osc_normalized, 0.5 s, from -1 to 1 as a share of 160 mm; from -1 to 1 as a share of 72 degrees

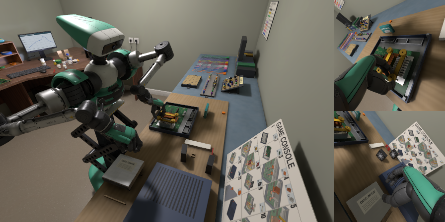R 398 -325 163, 0 0 -100, 91 42 0, 32, tips 15 23 125, 23 71 126, 6 70 126, -10 40 66, -22 39 60. L 377 23 79, 0 0 -100, -61 -79 1, 18, tips 15 -31 124, 23 -64 125, 6 -63 124, -10 -40 61, -21 -39 55. Base. Camera 698 -702 644, -29 78 -55, 94 34 -1

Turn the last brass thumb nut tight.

[0.000, 0.000, 0.000, 0.000, 0.000, 0.000, 0.34, 0.000, 0.000, 0.000, 0.000, 0.000, 0.000, 0.000, 0.000, 0.000, 0.000, 0.000, 0.000, 0.000, 0.000, 0.000, -0.001, 0.006, 0.000, -0.001, -0.004, -0.795, 0.94, 0.000, 0.000, 0.000, 0.000, 0.000, 0.000, 0.000, 0.000, 0.000, 0.002, -0.007, -0.015, -0.006, -0.004, -0.013, 0.000, 0.000, 0.000]
